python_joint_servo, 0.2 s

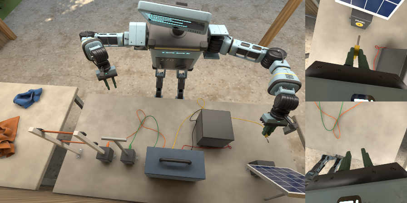R joints 75 90 -27 130 99 -88 16, 388 -381 230, 31 15 -94, 43 -90 0, 31. L joints 125 70 -97 84 87 -69 17, 590 514 167, 42 0 -91, 4 -100 2, 13. Torso joints 423. Base. Camera 919 -63 997, -50 -7 -86, -9 100 -2
right.servo_j([1.306, 1.567, -0.477, 2.265, 1.726, -1.533, 0.282])
right.gripper.move(0.031)
left.servo_j([2.184, 1.229, -1.692, 1.464, 1.520, -1.203, 0.289])
left.gripper.move(0.013)
torso.move(0.423)
base.move(0.000, 0.000, 0.000)

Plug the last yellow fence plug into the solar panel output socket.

right.servo_j([1.305, 1.569, -0.478, 2.265, 1.727, -1.530, 0.281])
left.servo_j([2.152, 1.116, -1.667, 1.279, 1.548, -1.184, 0.199])
left.gripper.move(0.000)
